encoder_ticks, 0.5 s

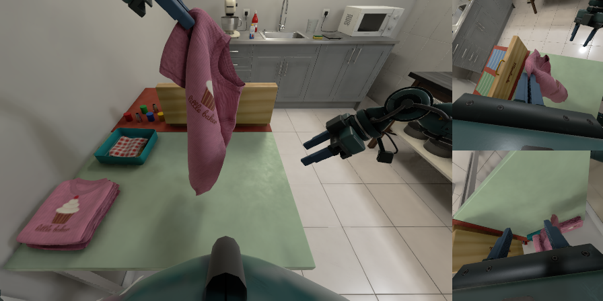R joints 81 71 -80 110 -70 60 -32, 455 -222 1020, 20 59 -79, -91 40 7, 63. L joints 116 40 -75 98 99 -72 -24, 504 72 1308, 53 -52 -67, -83 -17 -53, 3. Torso joints 415. Base. Head 0 43. Camera 112 0 1348, 73 0 -68, 0 -100 0
2968,2859,1134,3303,1254,2735,1683,63,3364,2505,1195,3159,3173,1228,1772,3,415,0,0,2048,2047,2538

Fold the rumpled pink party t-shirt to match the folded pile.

2930,2810,1196,3224,1424,2721,1491,66,3361,2505,1197,3157,3176,1228,1764,3,415,0,0,2048,2047,2538
